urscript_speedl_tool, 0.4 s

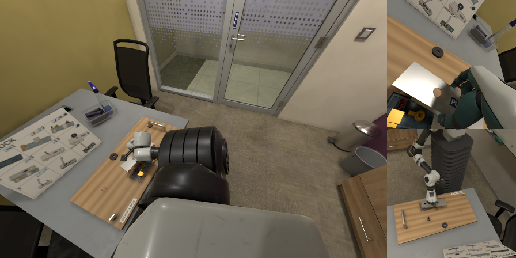R -323 691 374, 1 100 -3, -85 3 52, 37, tips 16 10 124, 15 79 125, 7 45 63, -10 43 56, -22 42 51. Base. Head -83 51. Camera 796, 0 78 63, 100 0 0

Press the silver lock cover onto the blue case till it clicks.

speedl(in_tool([0.000, -0.020, 0.027, -0.05, 0.00, -0.35]), a=5)
rq_move(198)
set_thumb([0.000, 0.000, 0.000])
set_index([0.000, 0.000, 0.000])
set_middle([0.000, 0.000, 0.000])
set_ring([0.000, 0.000, 0.000])
set_little([0.000, 0.000, 0.000])
set_base([0.000, 0.000, 0.000])
set_head([0.00, 0.00])
